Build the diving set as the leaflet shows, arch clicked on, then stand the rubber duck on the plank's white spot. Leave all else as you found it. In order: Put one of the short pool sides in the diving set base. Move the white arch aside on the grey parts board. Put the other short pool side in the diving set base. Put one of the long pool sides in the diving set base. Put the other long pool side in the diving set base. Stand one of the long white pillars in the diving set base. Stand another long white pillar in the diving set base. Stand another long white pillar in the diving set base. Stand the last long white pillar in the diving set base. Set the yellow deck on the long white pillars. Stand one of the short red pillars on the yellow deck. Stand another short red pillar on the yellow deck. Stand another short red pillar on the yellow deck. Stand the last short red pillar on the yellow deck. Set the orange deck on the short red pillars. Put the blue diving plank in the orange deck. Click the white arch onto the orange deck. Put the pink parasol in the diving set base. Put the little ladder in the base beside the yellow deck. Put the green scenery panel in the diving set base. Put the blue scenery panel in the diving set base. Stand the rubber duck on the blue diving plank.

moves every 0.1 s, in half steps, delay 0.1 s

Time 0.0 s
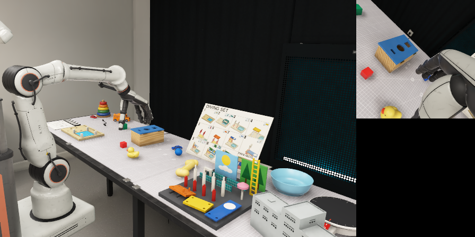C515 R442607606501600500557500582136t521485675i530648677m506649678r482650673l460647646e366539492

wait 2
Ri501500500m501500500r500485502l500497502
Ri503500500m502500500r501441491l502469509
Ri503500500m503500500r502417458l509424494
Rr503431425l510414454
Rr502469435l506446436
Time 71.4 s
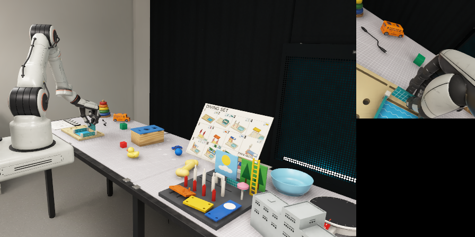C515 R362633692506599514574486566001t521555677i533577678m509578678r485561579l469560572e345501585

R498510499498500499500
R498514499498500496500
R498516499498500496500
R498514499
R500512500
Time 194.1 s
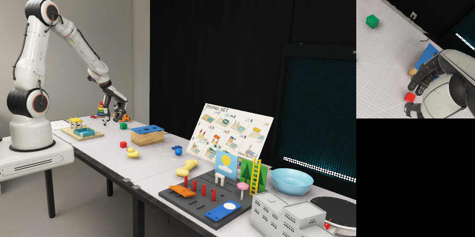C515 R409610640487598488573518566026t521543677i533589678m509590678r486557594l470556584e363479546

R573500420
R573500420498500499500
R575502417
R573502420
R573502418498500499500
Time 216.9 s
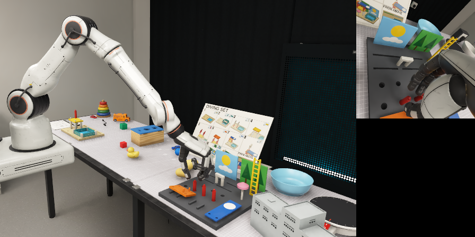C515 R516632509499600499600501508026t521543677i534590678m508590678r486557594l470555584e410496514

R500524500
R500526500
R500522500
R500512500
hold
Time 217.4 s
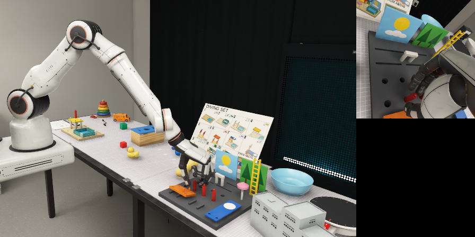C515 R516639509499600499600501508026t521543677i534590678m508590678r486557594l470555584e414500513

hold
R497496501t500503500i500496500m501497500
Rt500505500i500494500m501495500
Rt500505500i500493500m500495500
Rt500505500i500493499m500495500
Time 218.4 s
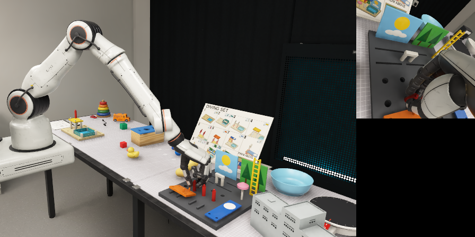C515 R516639509499600499600501508005t521552677i534577678m509580678r486557594l470555584e414500513

Rt500505498i499498499m500498498r499501498l500501498
R497496501t500506498r500500496l501500496
R497486501i499498500m499497499r500500496l501501496
R499474502r500500496l501501496
R497470501i499497499r500500496l500501497
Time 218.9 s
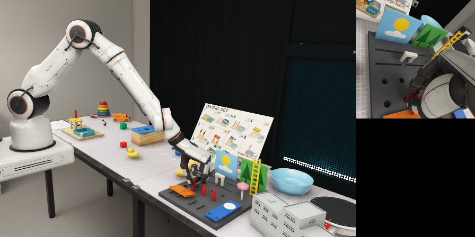C515 R516637509499600499600501508004t521553676i534576678m509580678r486557589l470556580e413499513

R497472501r500501496l500500497
R497482501r500501497l500501497
hold
Ri500498499r499502498l500501498
R498498499
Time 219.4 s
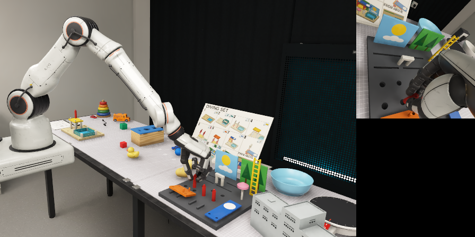C515 R516633509499600499600501508003t521553676i533576678m508580678r486558585l470558576e410497514

hold
R498494499
R497480501
R495462501
R486438512500498500500
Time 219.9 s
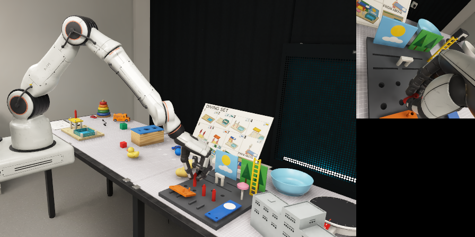C515 R516630509500600499600500508003t521553676i534575678m508580678r486559583l469558575e410496514

R471426525500494500500
R450444549500488500500
R430472570499482502500
R421490581499478502500
R420494583502478501500
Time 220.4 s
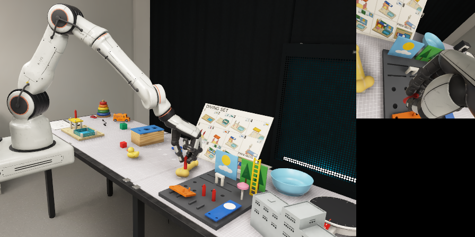C515 R505617521501600498598500518003t521553676i534575678m508580678r486559583l469558575e396487518

R421496581502478501500
R419496580502476501500
R419496580502476501500
R418498582502476501500
R421498581502478501500
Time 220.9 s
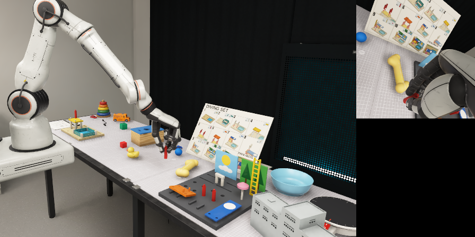C515 R484616543502600498592499538003t521553676i534575678m508580678r486559583l469558575e382480524

R421498581503476502500
R418496582502474504500
R419496580501476503500
R421496581502476501500
R422498579502474501500
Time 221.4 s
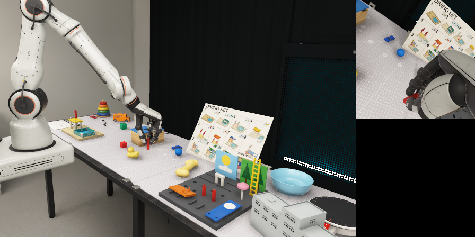C515 R462614565502600498582500558003t521553676i534575678m508580678r486559583l469558575e368477526

R422496579503474502500
R418496582503474502500
R419496580502474501500
R419496580501474503500
R421494581502474504500
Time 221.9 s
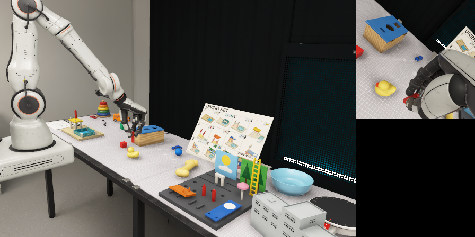C515 R441614587503600498566500575003t521553676i534575678m508580678r486559583l469558575e359475526

R422494579503474502500
R419494580503474502500
R421494578503474502500
R422492579501474503500
R419492580501472503500
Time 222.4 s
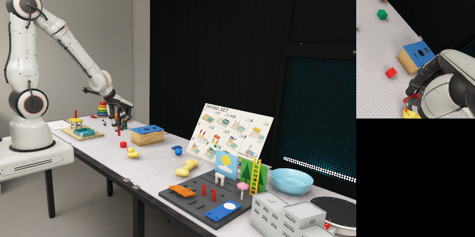C515 R421613609504600498546500589003t521553676i534575678m508580678r486559583l469558575e356475526

R421492578503472502500
R421492578503474502500
R421490581503474502500
R418490582501474503500
R421488578501474503500
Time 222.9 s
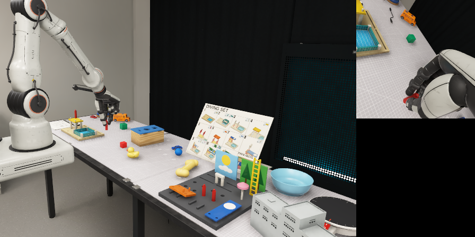C515 R400612631505600499522500598003t521553676i534575678m508580678r486559583l469558575e358476532

R423488578503474502500
R421488581503476502500
R419490580501476503500
R419490580501476503500
R421490578503476502500
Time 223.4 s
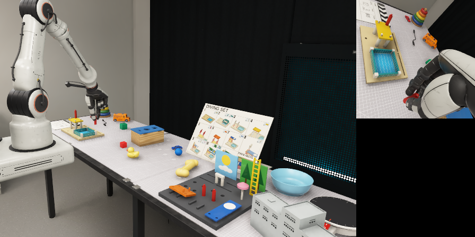C515 R379611653505600499498501600003t521553676i534575678m508580678r486559583l469558575e359478544

R421488578503476502500
R422488579503476502500
R421490581503476502500
R422492579502478501500
R419490580502478501500
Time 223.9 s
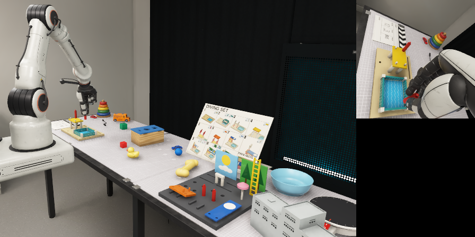C515 R358609675505600500476501597003t521553676i534575678m508580678r486559583l469558575e358483559

R421492578503478502500
R423492578503478502500
R423492578502478504500
R422492577502480504500
R424494576503480502500
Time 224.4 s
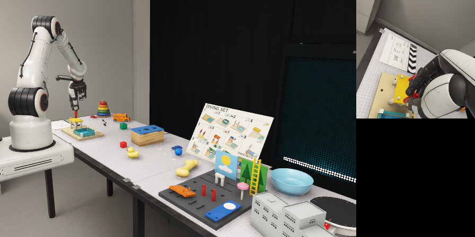C515 R337608696505600500456502590003t521553676i534575678m508580678r486559583l469558575e353492576

R436502564503484502500t499505498m500496498r500501499
R449512551503488502500
R471524529503492502500
R489528510
R497520501
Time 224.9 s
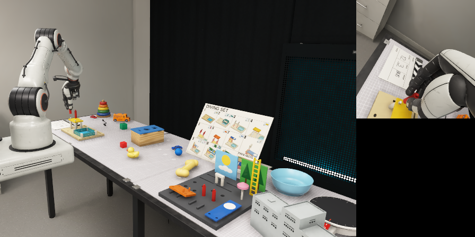C515 R324611710505600501446502584003t521553676i534575678m508579678r486560583l469558575e349504589

hold
hold
hold
hold
hold
R503498495
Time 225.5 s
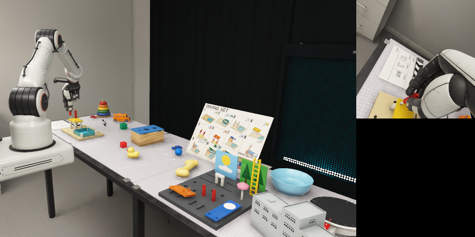C515 R324613710504600502446501584003t521553676i534575678m508579678r486560583l469558575e349505590

hold
hold
hold
R499504497502500501500
R500510496503500502500
